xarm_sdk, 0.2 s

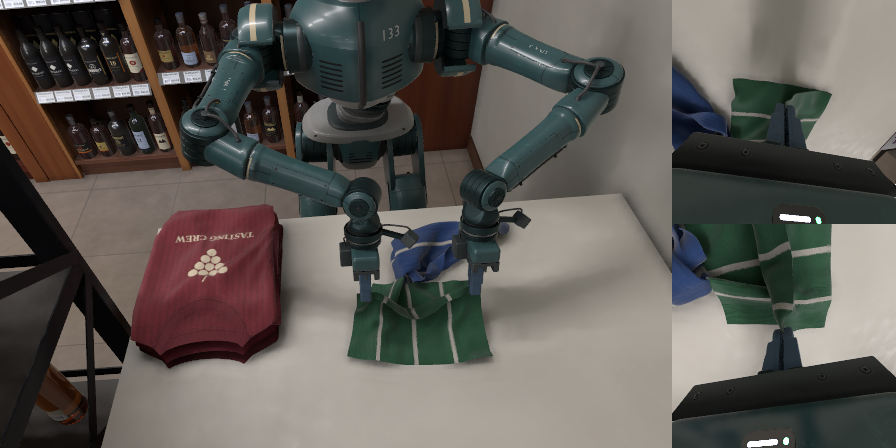R 525 -30 872, 28 -1 -96, 96 0 28, 3. L 528 180 873, 29 0 -96, 96 0 29, 2. Base. Camera 1081 -65 1678, -68 -1 -73, 5 100 -6
right.set_servo_cartesian([524.7, -30.2, 871.7, 163.6, 0.7, 89.8])
right.set_gripper_position(20)
left.set_servo_cartesian([528.5, 180.3, 872.9, 163.1, 0.1, 90.1])
left.set_gripper_position(19)
base.move(0.0, 0.0, 0.0)

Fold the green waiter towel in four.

right.set_servo_cartesian([513.6, -26.0, 860.8, 165.6, 0.8, 89.8])
right.set_gripper_position(0)
left.set_servo_cartesian([516.6, 180.0, 862.0, 165.3, -0.3, 90.0])
left.set_gripper_position(0)
base.move(-0.1, 0.1, 0.0)
